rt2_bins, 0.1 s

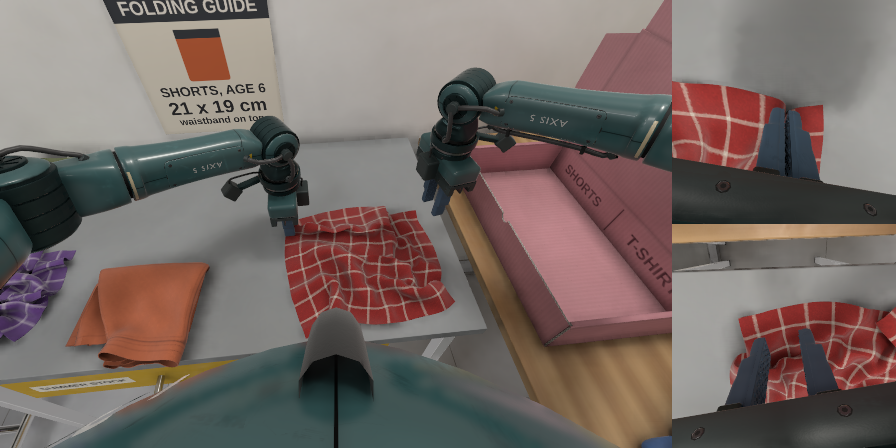R 527 -182 876, 0 -1 -100, -96 -29 0, 27. L 520 94 808, 0 0 -100, 99 11 0, 2. Base. Head 0 50. Camera 106 0 1312, 64 0 -76, 0 -100 0

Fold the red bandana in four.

0 132 129 126 128 128 117 191 127 128 126 128 128 128 248 128 128 128 128 128
